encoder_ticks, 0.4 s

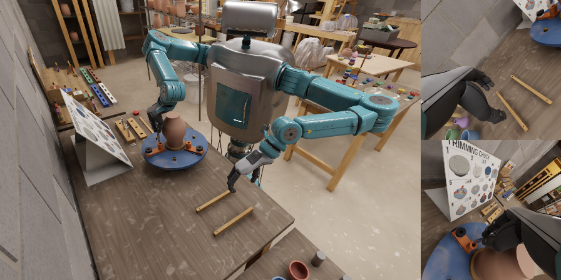R joints 118 5 -115 81 102 -106 160, 497 -111 203, 0 0 -100, -5 -100 0, 0, tips 16 37 124, 24 50 126, 7 55 125. L joints 111 76 -109 121 74 -49 28, 477 300 172, 0 -1 -100, -92 39 0, 64, tips 15 -7 124, 24 -86 126, 6 -86 126. Torso joints 287. Base. Camera 910 509 706, -61 -50 -61, -65 76 3
3388,2110,736,2973,3208,839,3871,0,16,37,124,24,50,126,7,55,125,3315,2918,811,3421,2888,1490,2363,64,15,-7,124,24,-86,126,6,-86,126,287,0,0,2048

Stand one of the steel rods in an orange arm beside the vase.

3385,2109,736,2979,3207,841,3879,0,16,46,121,23,46,124,6,50,122,3315,2918,811,3421,2888,1490,2363,64,15,-8,124,24,-86,126,6,-87,126,287,0,0,2048
